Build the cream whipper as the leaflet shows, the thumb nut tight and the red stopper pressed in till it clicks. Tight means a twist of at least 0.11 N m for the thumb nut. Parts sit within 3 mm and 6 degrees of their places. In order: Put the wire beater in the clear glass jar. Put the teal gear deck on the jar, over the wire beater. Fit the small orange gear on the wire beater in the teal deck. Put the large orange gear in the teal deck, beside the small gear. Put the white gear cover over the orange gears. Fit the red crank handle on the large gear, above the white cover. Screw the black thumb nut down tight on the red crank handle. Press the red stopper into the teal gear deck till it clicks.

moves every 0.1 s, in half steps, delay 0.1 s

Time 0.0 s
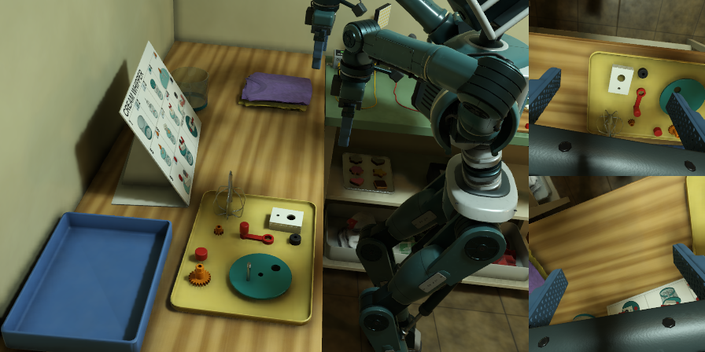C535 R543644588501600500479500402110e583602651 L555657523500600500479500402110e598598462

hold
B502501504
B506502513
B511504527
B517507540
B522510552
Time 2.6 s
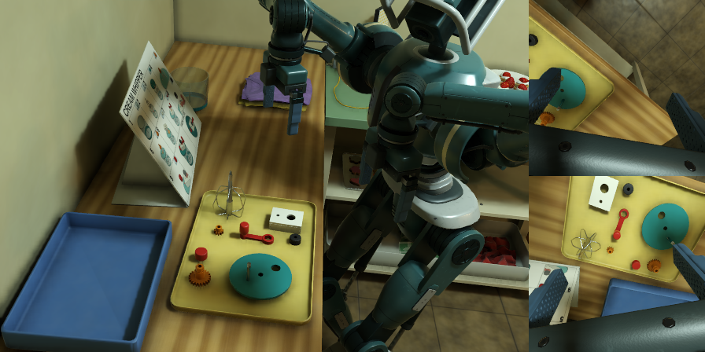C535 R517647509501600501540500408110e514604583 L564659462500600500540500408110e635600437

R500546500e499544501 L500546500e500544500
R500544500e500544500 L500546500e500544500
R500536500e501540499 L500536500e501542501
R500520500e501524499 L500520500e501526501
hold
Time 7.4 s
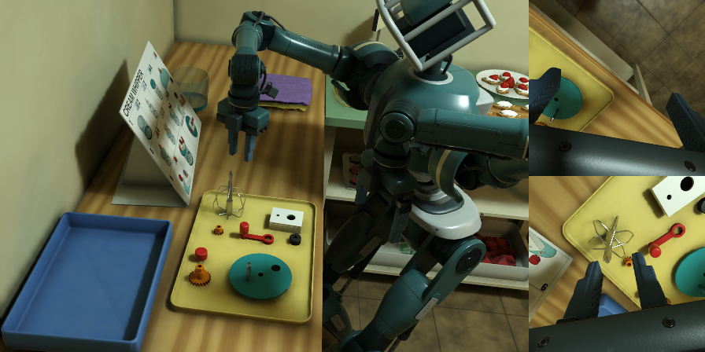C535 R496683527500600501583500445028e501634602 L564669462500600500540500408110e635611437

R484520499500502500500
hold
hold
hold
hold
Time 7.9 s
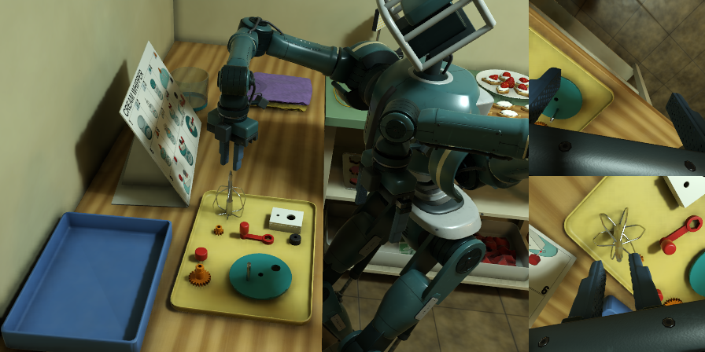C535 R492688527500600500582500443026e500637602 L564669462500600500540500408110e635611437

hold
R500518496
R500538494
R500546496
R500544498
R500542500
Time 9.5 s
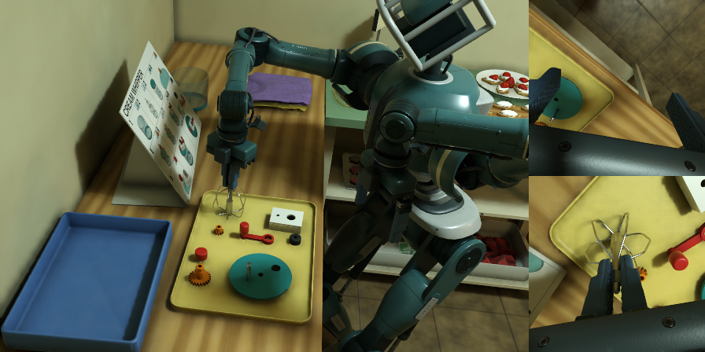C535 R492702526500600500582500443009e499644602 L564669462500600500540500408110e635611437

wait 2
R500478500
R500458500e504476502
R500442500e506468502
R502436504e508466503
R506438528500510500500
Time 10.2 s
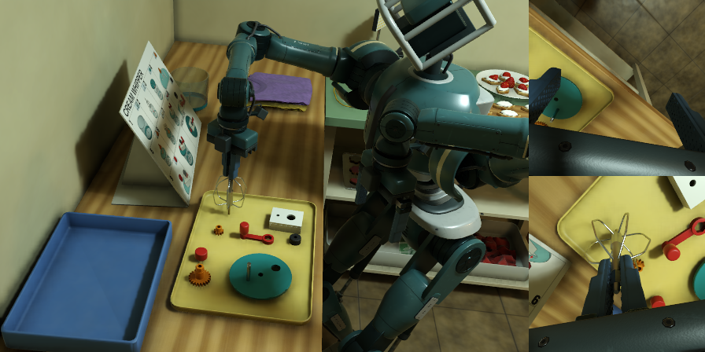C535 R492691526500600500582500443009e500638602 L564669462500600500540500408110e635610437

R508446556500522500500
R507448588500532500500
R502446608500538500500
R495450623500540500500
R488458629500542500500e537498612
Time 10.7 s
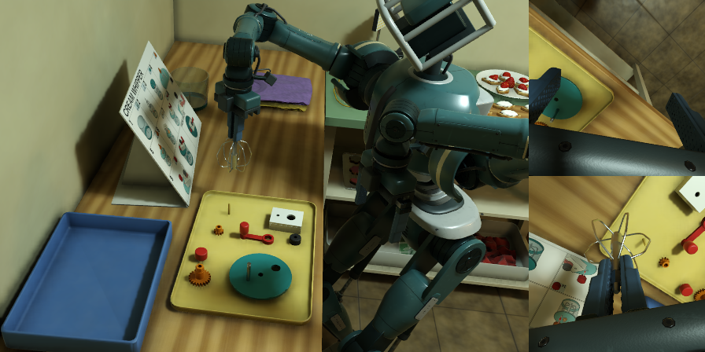C535 R493678547499600500565500424009e503634618 L564669462500600500540500408110e635611437

R480464632500542498500e544504609
R476470634502542498500e548514601
R474476634502544500500e549522589
R470478633502544500500e550526580
R468482633502542500500e549530570
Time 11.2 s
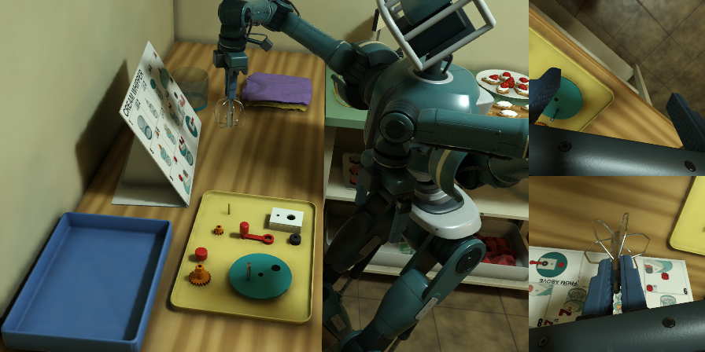C535 R487669586500600500527500404009e518638651 L564669462500600500540500408110e635610437

R464484633500542500500e549530560
R460488633500542500500e544526549
R458492634502542500500e539522539
R458496632502542500500e536508531
R454498632502542500500e532498524
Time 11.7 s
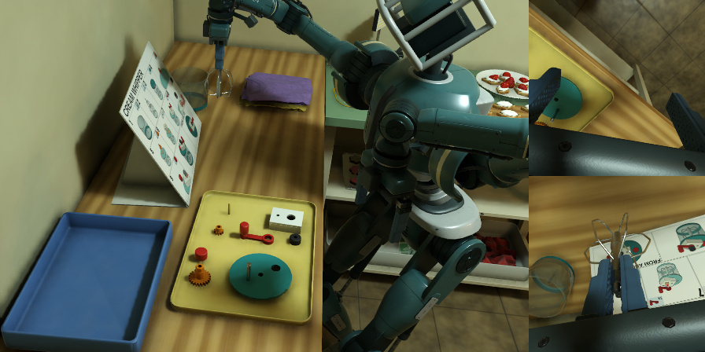C535 R476666621500600500488500401009e530644664 L564669462500600500540500408110e635610437

R450500630502544500500e521498514
R448506630502544500500e508498505
R443512627502542500500e498496496
R441514621502540500500e487486485
R442518605502536500500
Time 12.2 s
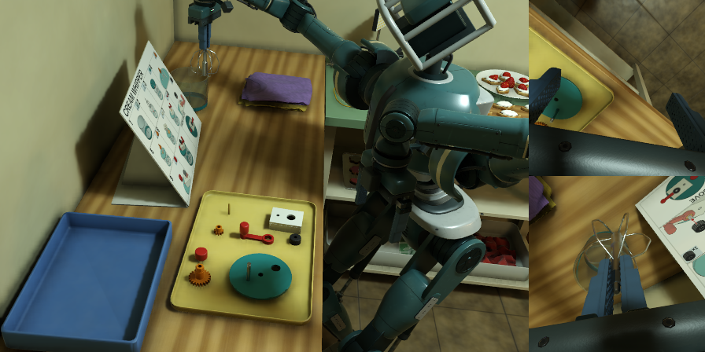C535 R462667655501600499451499413009e531642664 L564669462500600500540500408110e635610437

R446522584502532502500
R462526557504522502500
R478526532504512500500
R489516515
hold
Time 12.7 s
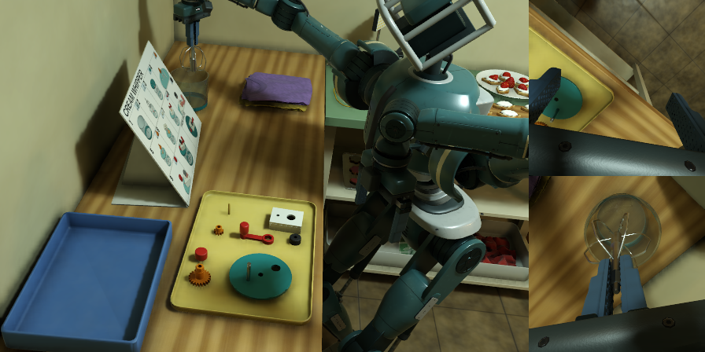C535 R453673669500600500436500423009e525640659 L564669462500600500540500408110e635610437

R500500500
hold
hold
R492514495500500502500
R485532491
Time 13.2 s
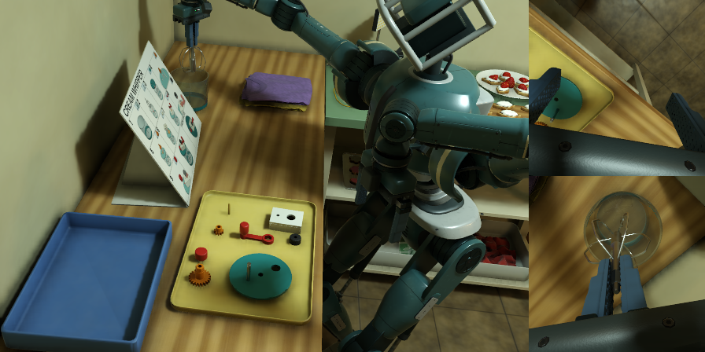C535 R453674669500600501436500423009e525640659 L564669462500600500540500408110e635610437

R490552495
R496562498
R500556500
R500544500
R500530498
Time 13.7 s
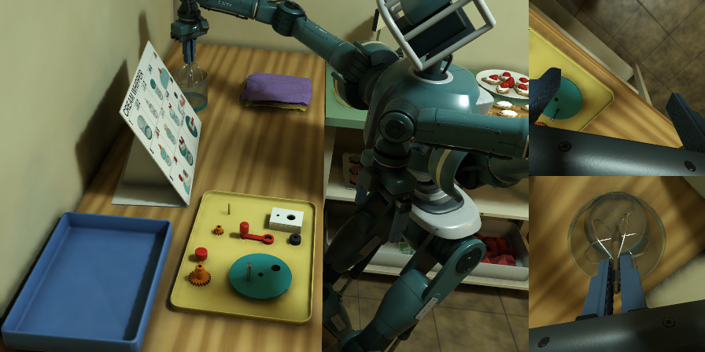C535 R451689668499600501436500423009e526646661 L564669462500600500540500408110e635610437

R500524500
R500530500
R500536500
R500538500
R500534500
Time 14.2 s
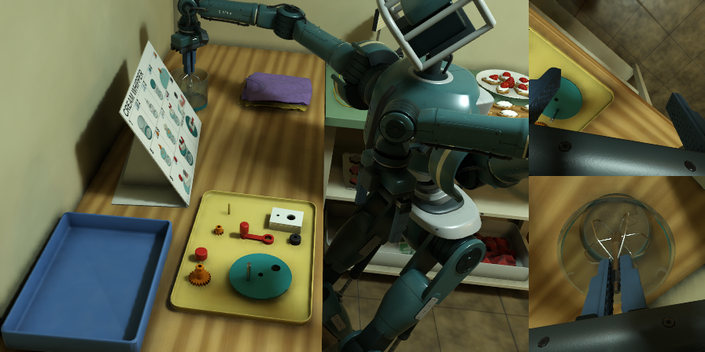C535 R451698668500600501436500423009e527648662 L564669462500600500540500408110e635610437

R500520500
hold
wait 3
R502498500
hold
hold
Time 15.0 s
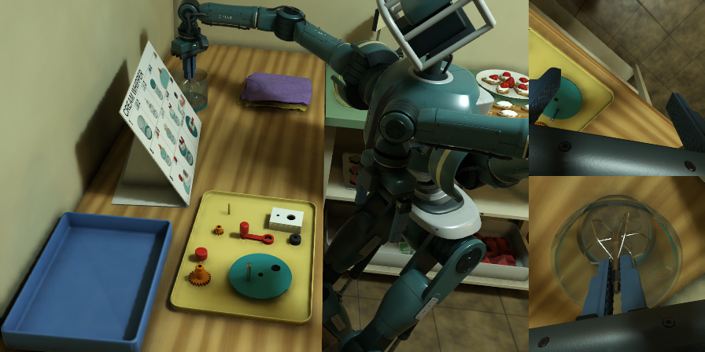C535 R451700668499600501436500423009e527649663 L564669462500600500540500408110e635610437

R500498500500500500511
hold
hold
hold
hold
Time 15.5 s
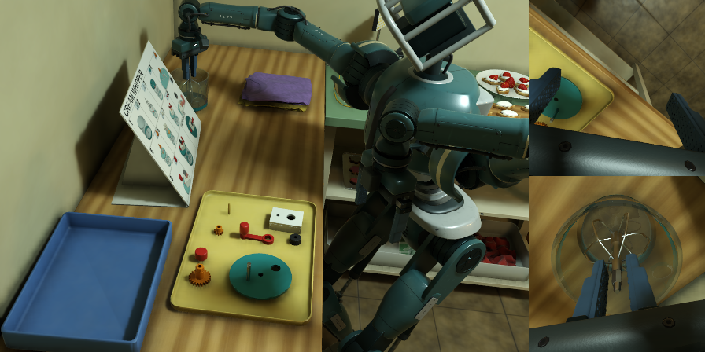C535 R451700668499600501436500423020e527649663 L564669462500600500540500408110e635610437

hold
hold
hold
hold
hold
R500480500
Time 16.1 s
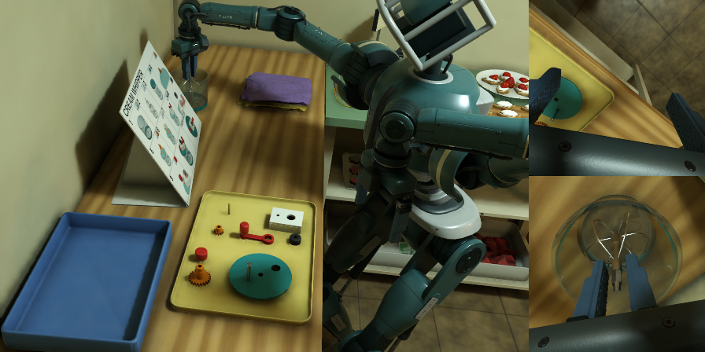C535 R451700668499600501436500423020e527649663 L564669462500600500540500408110e635610437

R500460500
R500444500
R504440496e498476494
R514450471500494500500
R526466442502486502500
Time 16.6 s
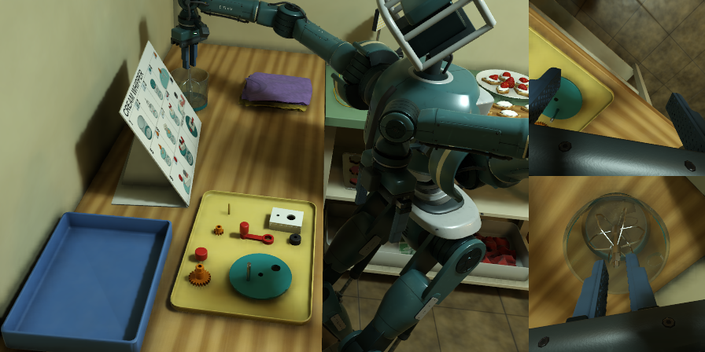C535 R452688667499600501437500423020e528645663 L564669462500600500540500408110e635610437

R538474415502480502500
R546472396500478502500
R550476386500476502500
R549482380500476502500
R547488376500474502500
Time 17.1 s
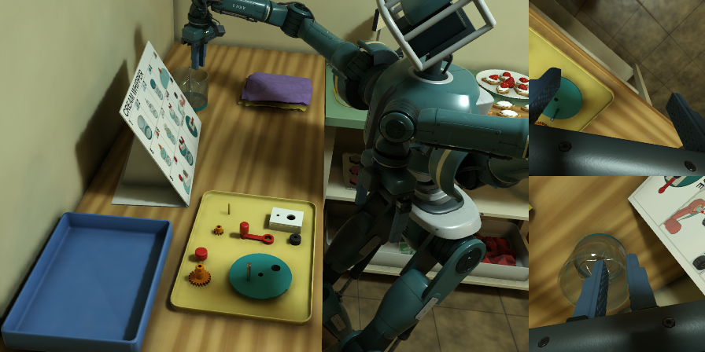C535 R463681641496600502453500412020e532648667 L564669462500600500540500408110e635610437

R547492374500474502500e489478489
R546496372500474502500
R544498372500474502503
R542504372498474500500
R542508372498476500500
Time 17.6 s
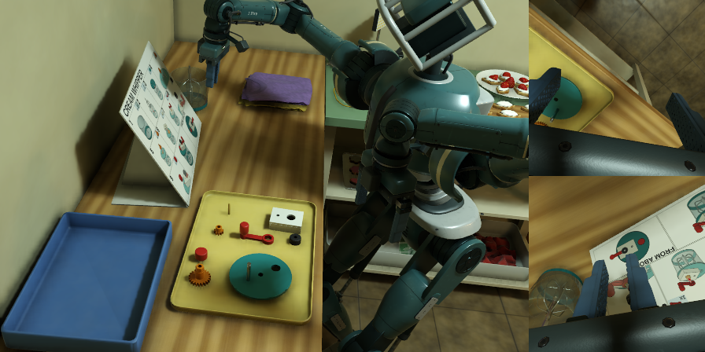C535 R476679607493600503476501403023e527641661 L564669462500600500540500408110e635610437

R542508370498476502500e458458445
R540510371500474502500e455454435
R540512371500474502500e452458423
R538516369498474502500e453462415
R538516369496474502500e457466405
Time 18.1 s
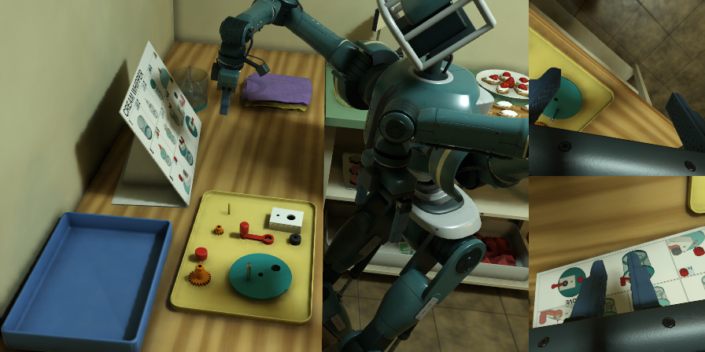C535 R487682573490600501499501400023e514630642 L564669462500600500540500408110e635610437

R538516369498474500500e460470399
R536520369498474500500e463478388
R534522369498474502500e469486384
R532522369498474502500e477494381
R532524367496474502500e485502379
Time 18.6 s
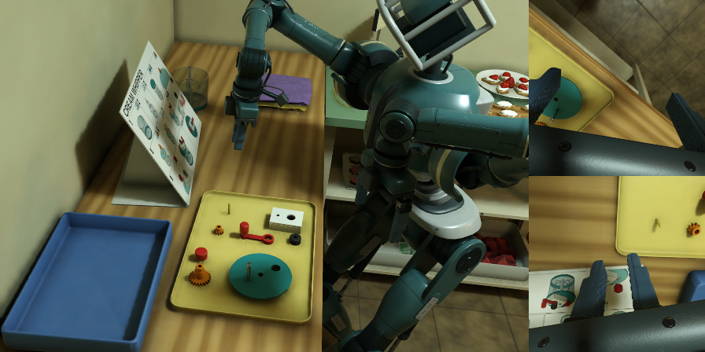C535 R496686543488599499520501402023e507624618 L564669462500600500540500408110e635610437

R530526367496474502500e493510378
R528528368498474502500e503514377
R528530368498474502500
R526530368496474502500
R520534368496474502500
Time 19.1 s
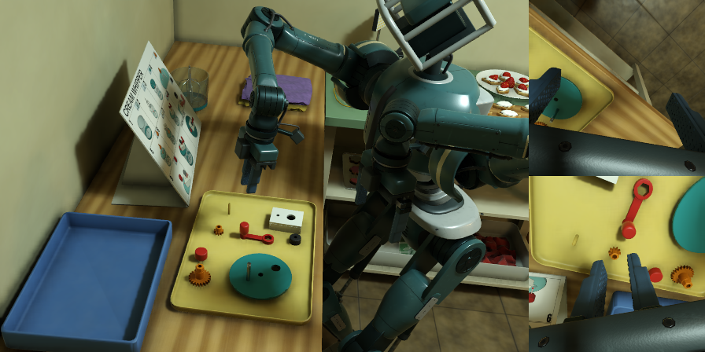C535 R504694504487599495545501411023e507629579 L564669462500600500540500408110e635610437

R516536370496476502500
R509536383496478502500
R502534400498480502500
R498528424498484502500
R498520446498490500500
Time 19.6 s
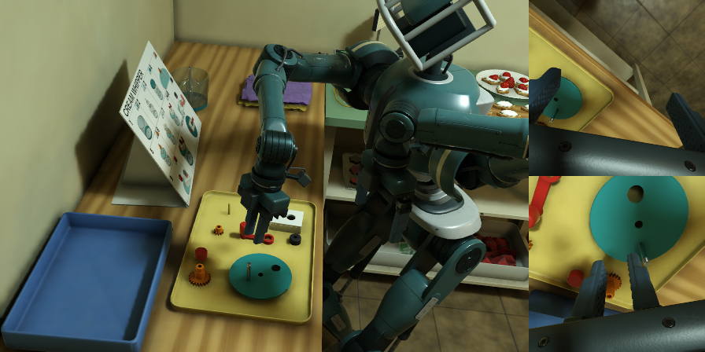C535 R507701476487599491561501421023e516639557 L564669462500600500540500408110e635610437

R498510472498494500500
R501504490498498500500
hold
hold
hold
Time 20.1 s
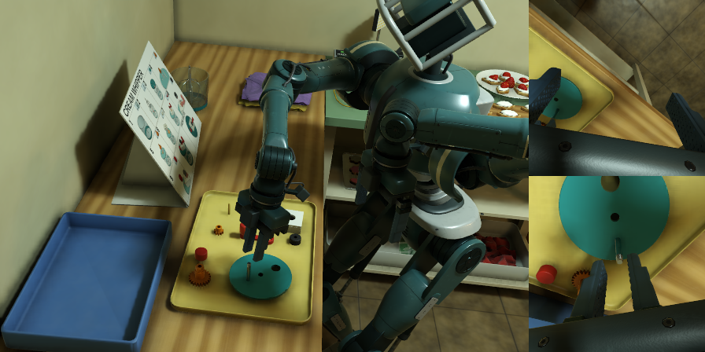C535 R507704469487599489565500424023e520643550 L564669462500600500540500408110e635610437

hold
R498502500
hold
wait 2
R498518494
R495536490
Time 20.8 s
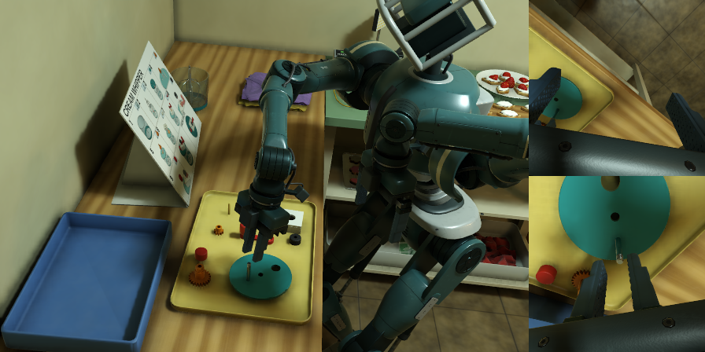C535 R507704469487599489565500424023e520643550 L564669462500600500540500408110e635610437

R495544490
R493544492
R494542494
R496538494
R498524498
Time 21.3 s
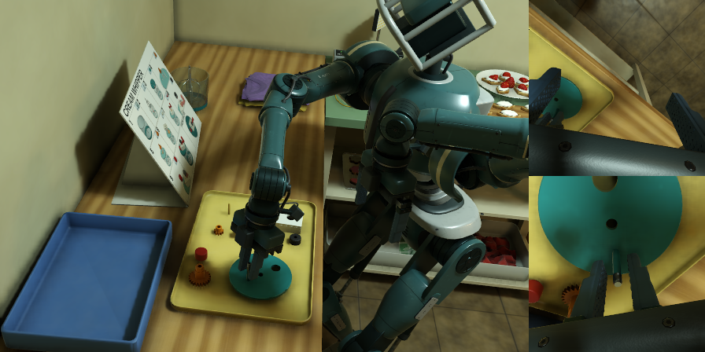C535 R505717467487599489565500424023e522651547 L564669462500600500540500408110e635610437

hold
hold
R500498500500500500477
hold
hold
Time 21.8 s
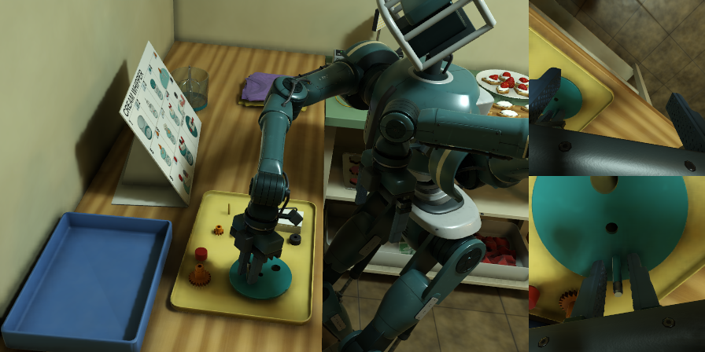C535 R505718467487599489565500424014e522652547 L564669462500600500540500408110e635610437

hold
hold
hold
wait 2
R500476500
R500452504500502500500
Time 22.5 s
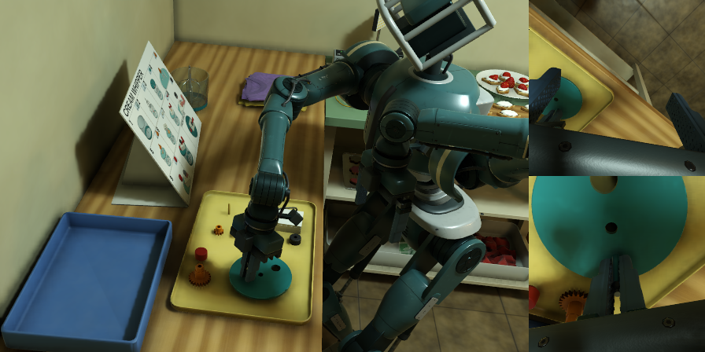C535 R505716467487599489565500424008e522651547 L564669462500600500540500408110e635610437

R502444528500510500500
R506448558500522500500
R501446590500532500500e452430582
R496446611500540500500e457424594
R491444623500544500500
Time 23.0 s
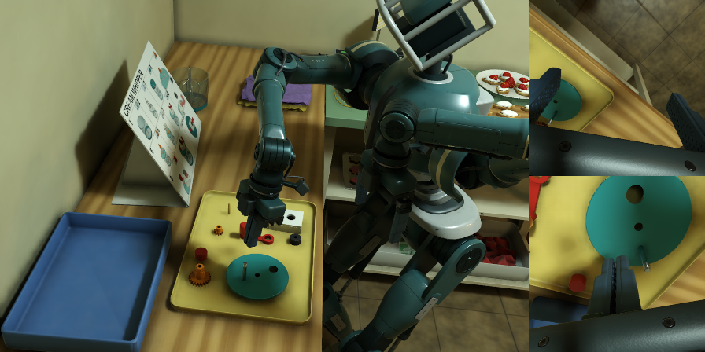C535 R505701484484598491546500411000e512635564 L564669462500600500540500408110e635610437

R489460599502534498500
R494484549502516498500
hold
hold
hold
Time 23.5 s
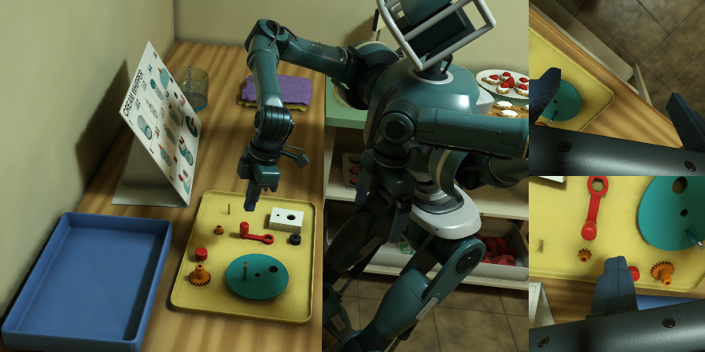C535 R504696497483598494532500405000e509629575 L564669462500600500540500408110e635610437

R500496478500498500510
R502492452500494500520
R504502425500492500500
R503516411500490500517
R503526411500490500500
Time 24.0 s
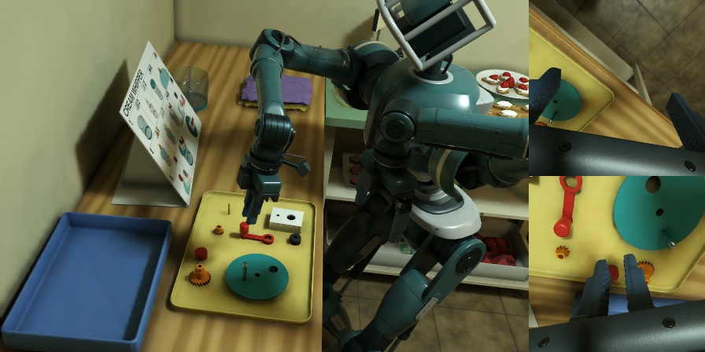C535 R504696485484598493536500407021e512631566 L564669462500600500540500408110e635610437

R504532421500490500500
R502530442500492500500
R501524460
R500512480
R500504494498498502500
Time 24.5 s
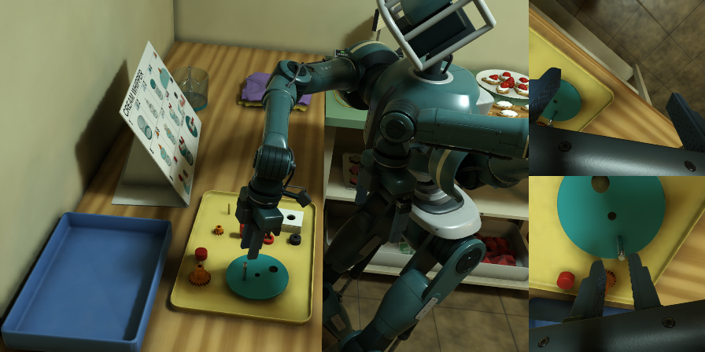C535 R505703469485599493542500409025e523643547 L564669462500600500540500408110e635610437

hold
R498500500500500500500
hold
hold
R500516498
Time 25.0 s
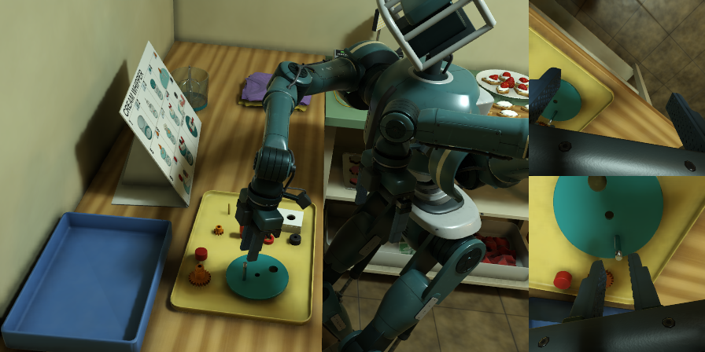C535 R505703469484598492543500410025e523643547 L564669462500600500540500408110e635610437

R500532494
R498538494
R496534496
R496534498500498500500
R496534498
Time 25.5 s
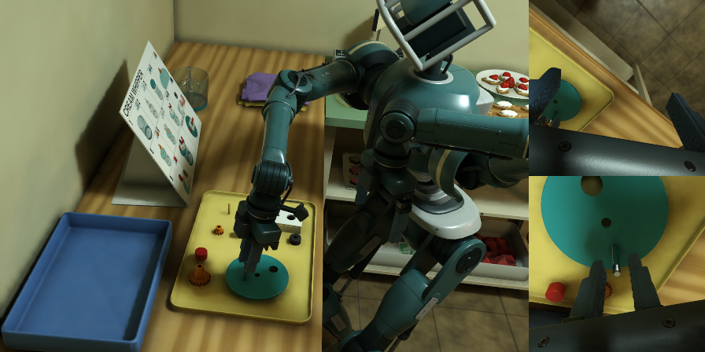C535 R504712468484598493543500410025e523648546 L564669462500600500540500408110e635610437

R494532496
R494528496
R498518498
hold
hold
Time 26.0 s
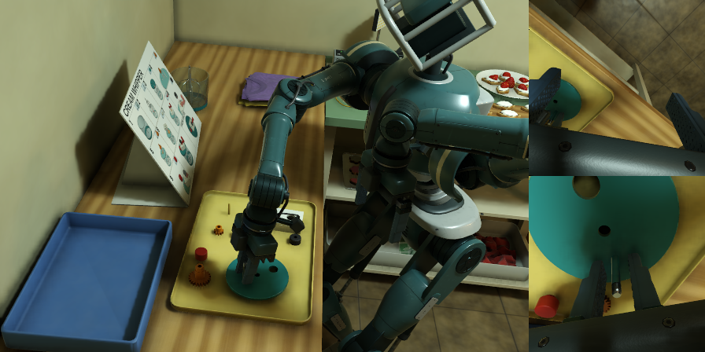C535 R503718467484598492543500410025e524652545 L564669462500600500540500408110e635610437

R500500500500500500476
hold
hold
hold
hold
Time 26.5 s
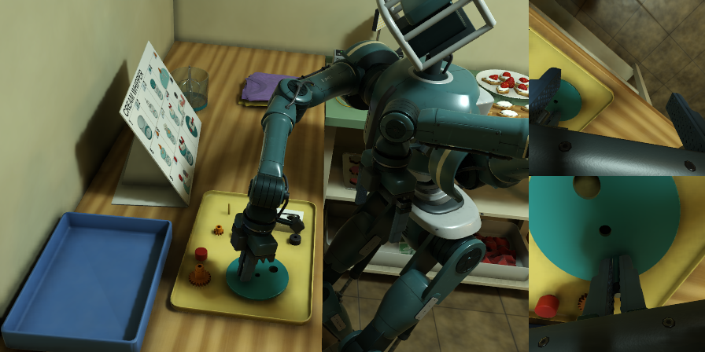C535 R503718467484598492543500410008e524652545 L564669462500600500540500408110e635610437

hold
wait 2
R500476500
R502452506500502500500
R516448529500510500500
R530458556500520500500
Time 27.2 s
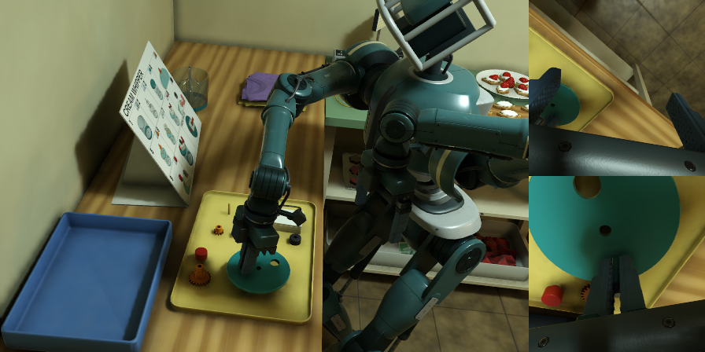C535 R505711469484598493541500409008e521646548 L564669462500600500540500408110e635610437

R534454584500530500500e455428574
R532446606500536498500e458420587
R523442619500540498500
R512442625500540498500
R502442626502540498500
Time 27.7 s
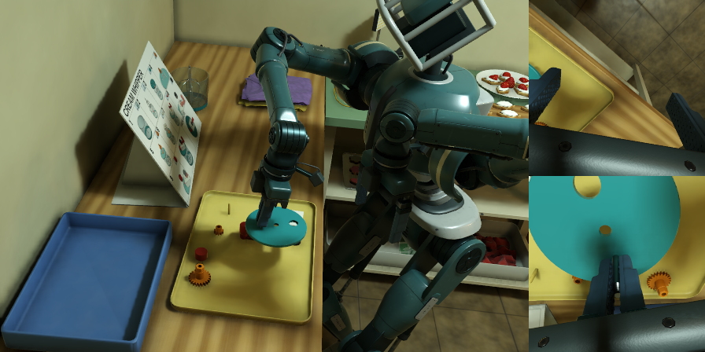C535 R511697497482598497509499400008e511627572 L564669462500600500540500408110e635611437

R494444629502540498500
R488446627502542500500e495452615
R482448630502542500500e505458616
R478452628502540500500e509472620
R474454630502540500500e513484623
